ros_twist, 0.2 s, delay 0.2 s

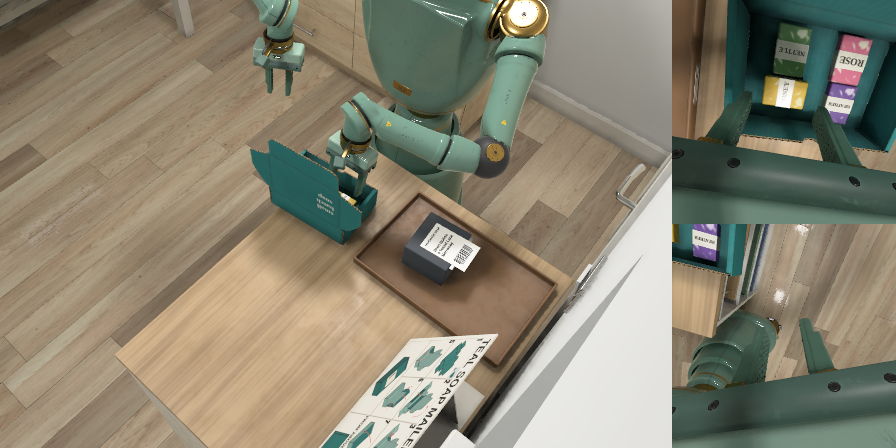R 455 -165 1000, 11 3 -99, 51 -86 3, 33. L 510 90 896, 19 -1 -98, 3 -100 2, 65. Base. Camera 1219 616 2061, -43 -34 -84, -64 77 2

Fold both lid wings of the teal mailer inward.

right_twist: {linear: {x: 0.203, y: 0.097, z: 0.042}, angular: {x: -0.13, y: 0.18, z: 1.30}}
right_gripper: {position: 0.033}
left_twist: {linear: {x: 0.040, y: 0.160, z: 0.131}, angular: {x: -0.38, y: -0.40, z: -1.34}}
left_gripper: {position: 0.050}
cmd_vel: {linear: {x: 0.000, y: 0.000}, angular: {z: 0.00}}
